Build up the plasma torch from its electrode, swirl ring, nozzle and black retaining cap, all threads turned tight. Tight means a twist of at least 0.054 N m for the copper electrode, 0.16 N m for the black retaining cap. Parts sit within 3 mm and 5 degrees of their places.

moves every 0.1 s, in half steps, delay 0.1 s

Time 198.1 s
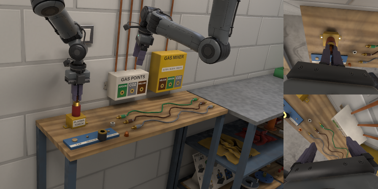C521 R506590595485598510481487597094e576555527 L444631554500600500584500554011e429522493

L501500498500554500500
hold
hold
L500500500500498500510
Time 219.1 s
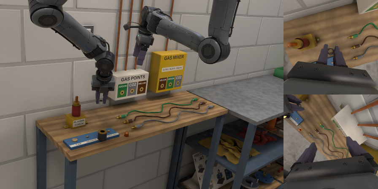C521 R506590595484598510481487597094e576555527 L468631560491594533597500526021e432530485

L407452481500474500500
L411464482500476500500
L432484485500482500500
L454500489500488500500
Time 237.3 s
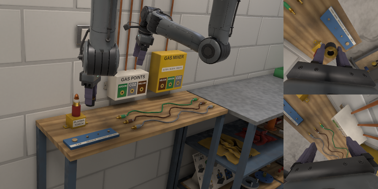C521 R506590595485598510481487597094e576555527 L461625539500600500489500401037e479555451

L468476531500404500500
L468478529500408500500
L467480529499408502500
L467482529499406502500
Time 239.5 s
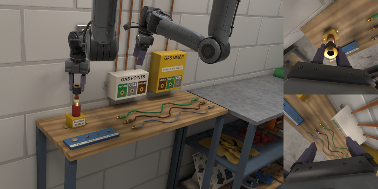C521 R506590595485598510481487597094e576555527 L444620554500600500600500495037e477551474

L500528500
L502530501
L502530501500502500500
L499526502500504500500
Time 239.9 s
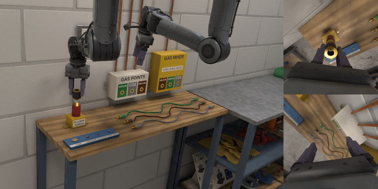C521 R506590595485598510481487597094e576555527 L444625554500600500600500495037e478550475

L499518502500508500500e495500497
L500510500500514500500
L499508497500518500500
L500506500502518501500
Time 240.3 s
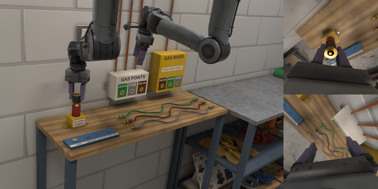C521 R506590595485598510481487597094e576555527 L445630554500600500600500490037e477550475

L500506500500516500500
L500508500500516500500
L499506502500514500500
L500504500500510500500
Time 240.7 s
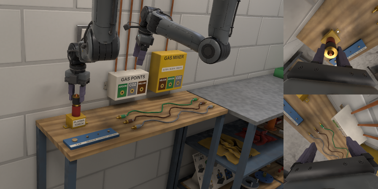C521 R506590595485598510481487597094e576555527 L445632554500600500597500477037e477550474

L500504500500506500500
hold
hold
L500504500500550500500
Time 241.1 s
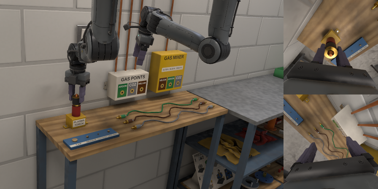C521 R506590595485598510481487597094e576555527 L444632554500600500596500471037e476550474

L500504500500600500500
L500504500500616500500
L500504500502618501500
L500504500502620501500e460498490
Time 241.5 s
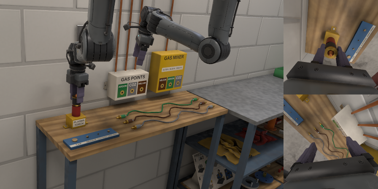C521 R506590595485598510481487597094e576555527 L445632554501600500563500423037e473551472

L500504500501620503500
L500504500501618503500
L499504502501618503500
L499504502502620501500
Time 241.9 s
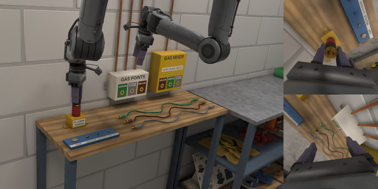C521 R506590595485598510481487597094e576555527 L445632554501600500479500402037e465550471

L499504502502620501500
L499502502502620501500
L499502502502620501500
L501502503502620501500e444472525
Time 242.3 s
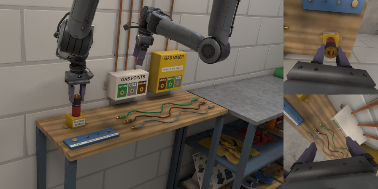C521 R506590595485598510481487597094e576555527 L445632554500600500410500456037e455547473

L501502503502620501500
L501502503502618501500
L501502503502618501500
L502502501502620501500
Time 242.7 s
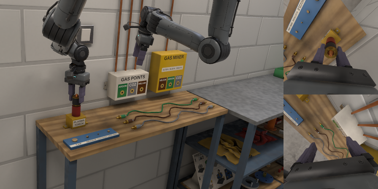C521 R506590595484598510481487597094e576555527 L444632554500600500405500532037e444541479

L502502501501620503500
L502502501501620503500
L502502501502618501500
L502502501502618501500
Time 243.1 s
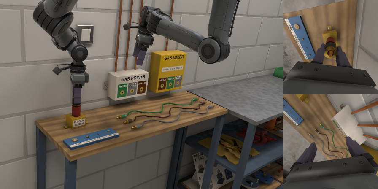C521 R506590595484598510481487597094e576555527 L444632554501600500478500598037e437534484

L502500501502618501500
L502500501502618501500
L503500499502618501500
L501500498502616501500
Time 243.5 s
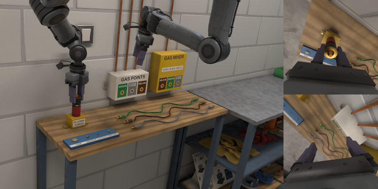C521 R506590595485598510481487597094e576555527 L444632554501600500563500578037e433528489

L501500498502610501500
L501500498502568501500
L501500498500524500500
hold
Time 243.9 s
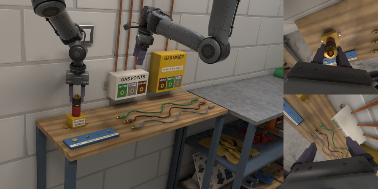C521 R506590595485598510481487597094e576555527 L444632554500600501599500516037e430523492

hold
L501500498500498500510
L501500498500498500509
hold
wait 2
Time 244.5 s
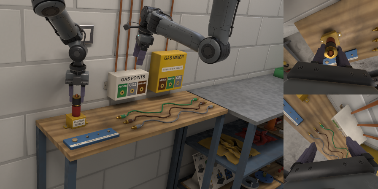C521 R506590595485598510481487597094e576555527 L444632554500600501599500514037e430523493

hold
L499500502500492500500
L500500500500452500500
L500500500500408500500
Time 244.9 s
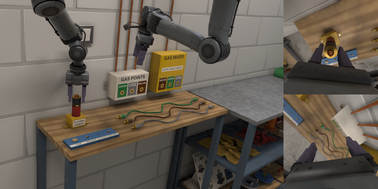C521 R506590595485598510481487597094e576555527 L444632554500600500599500516046e430523492

L498500499500388500500
L500500500500386500500
L500500500501386498500
L500500500501384498500
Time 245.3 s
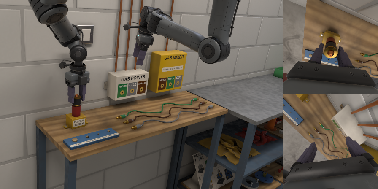C521 R506590595485598510481487597094e576555527 L444632554500600500567500574046e433528488

L500500500500384500500
L502502501500386500500
L502502501500386500500
L500500500498386499500
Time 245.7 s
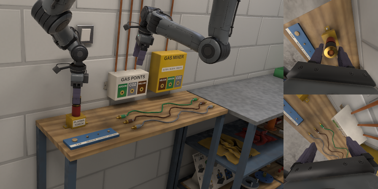C521 R506590595485598510481487597094e576555527 L445632554500600501476499597046e437534483

L500500500500386500500
L500500500500386500500
L500500500500386500500
L501500503500386500500
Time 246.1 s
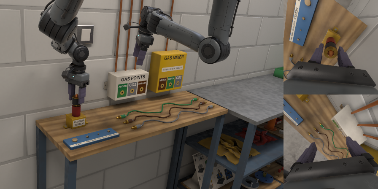C521 R506590595485598510481487597094e576555527 L444632554500600500415500553046e444540479

L500500500500386500500
L500500500500386500500
L500500500500386500500
L500500500500386500500
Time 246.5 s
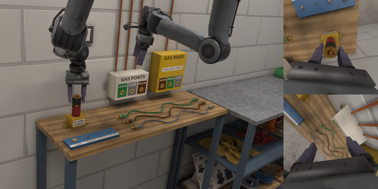C521 R506590595485598510481487597094e576555527 L444632554500600500409500458046e453546474

L500500500500386500500
L500500500500388500500
L500500500499388502500
L500500500499394502481
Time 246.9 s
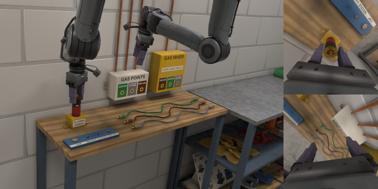C521 R506590595485598510481487597094e576555527 L444632554501600500474500404046e464550471

L500500500502434501500
hold
L497500501499498502500
hold
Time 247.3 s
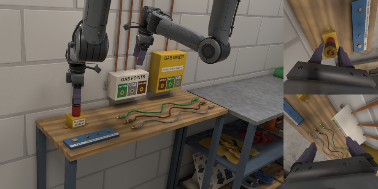C521 R506590595485598510481487597094e576555527 L445632554501600501525501403046e469551470

hold
L500500500500510500500
L500500500500550500500
L500500500500592500500
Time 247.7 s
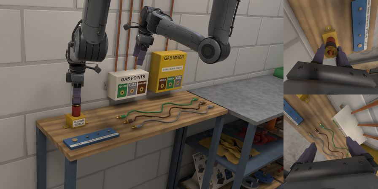C521 R506590595485598510481487597094e576555527 L444632554500600500524500403037e468551471

L500500500500612500500
L500500500502616501500e455488507
L500500500502616501500
L500500500502616501500
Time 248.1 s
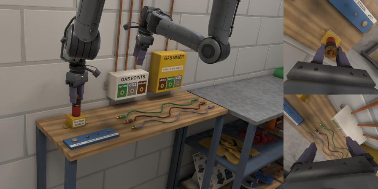C521 R506590595485598510481487597094e576555527 L444632554501600500448501415037e461549472

L500500500502616501500
L500500500502616501500
L500500500502616501500
L500500500499616502500
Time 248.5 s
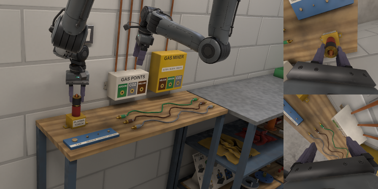C521 R506590595485598510481487597094e576555527 L444632554501600501401501485037e451545475

L500500500499616502500
L500500500502616501500
L500500500502614501500
L500500500501614503500
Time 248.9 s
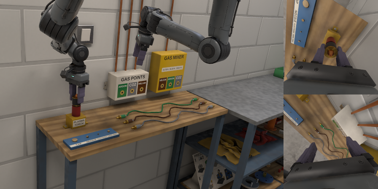C521 R506590595485598510481487597094e576555527 L445632554501600500426500567037e442539480

L500500500501614503500
L500500500502616501500
L500500500502614501500
L500500500502614501500
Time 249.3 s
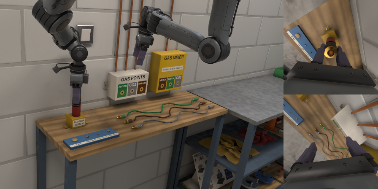C521 R506590595485598510481487597094e576555527 L445632554501600500504500600037e436532485

L500500500502614501500
L500500500502614501500
L500500500502616501500
L500500500502608501500
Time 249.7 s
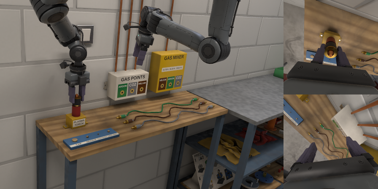C521 R506590595485598510481487597094e576555527 L444632554500600500579500562037e432526490

L500500500502566501500
hold
hold
L500500500500500500500
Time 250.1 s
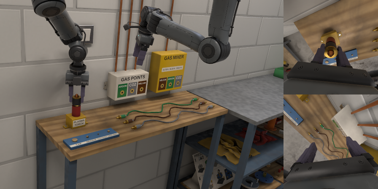C521 R506590595485598510481487597094e576555527 L444633554500600500599500515037e431523493

hold
hold
L500500500500500500510
L500500500500500500508
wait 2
L500500500500492500500
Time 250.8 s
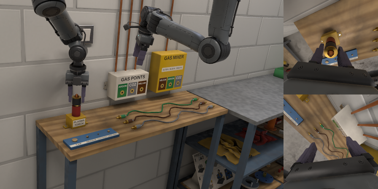C521 R506590595485598510481487597094e576555527 L444633554500600500599500514047e431523493

L500500500500450500500
L500500500501406498500
L500502500501386498500
L500502500500382500500
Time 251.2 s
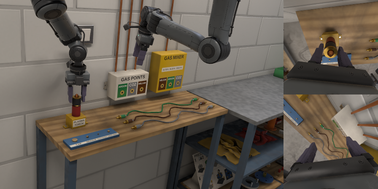C521 R506590595485598510481487597094e576555527 L445632554500600500587499549045e431525490

L500500500500382500500
L500500500500382500500
L498500499498382499500
L500500500500384500500
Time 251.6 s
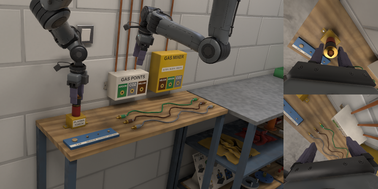C521 R506590595485598510481487597094e576555527 L444633554500600501515499599045e435532485

L500500500500384500500
L502500501500382500500
L502500501500382500500
L500500500500382500500
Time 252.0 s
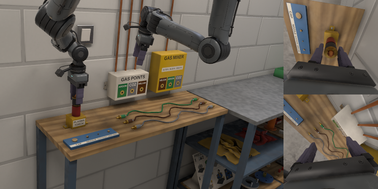C521 R506590595485598510481487597094e576555527 L444633554500600501441500581045e441538481

L500500500500382500500
L500502500500382500500
L500502500500384500500
L500500500500384500500
